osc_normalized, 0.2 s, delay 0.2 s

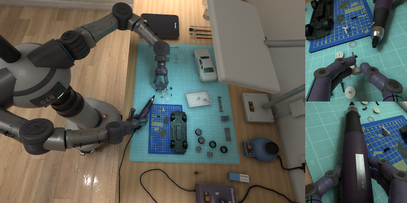R 367 213 22, -1 75 -66, 89 32 34, 25, tips 0 -20 95, 8 18 96, -8 17 97. L 325 365 37, 59 -55 -59, -80 -51 -32, 6, tips 0 10 97, 8 -6 96, -8 -9 97. Camera 519 90 699, -24 28 -93, 69 72 4

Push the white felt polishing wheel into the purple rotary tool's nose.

[0.000, 0.000, 0.000, 0.000, 0.000, 0.000, 0.74, 0.000, 0.000, 0.000, 0.000, 0.000, 0.000, 0.000, 0.000, 0.000, -0.030, -0.024, -0.018, -0.010, -0.010, -0.037, 1.00, 0.000, 0.000, 0.000, 0.000, 0.000, 0.000, 0.000, 0.006, 0.000]
